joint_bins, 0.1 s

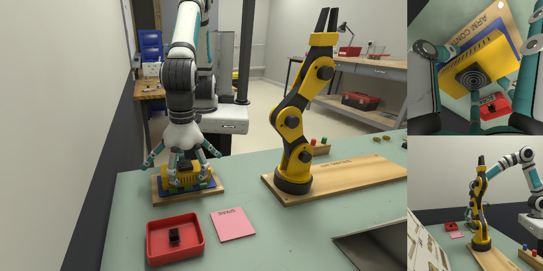R joints -3 14 112 0 54 -20, 535 29 857, 0 0 -100, 91 40 0, 84, tips 0 -51 146, 108 -35 133, 29 40 147, -29 40 146, -106 -35 135. Torso joints 514. Base. Camera 983 153 1188, -89 -14 -44, -15 99 -1

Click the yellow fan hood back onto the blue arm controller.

128 126 127 128 131 128 136 128 128 128 128 128 128 128 128 128 128 128 128 127 128 128 128 128 128 128
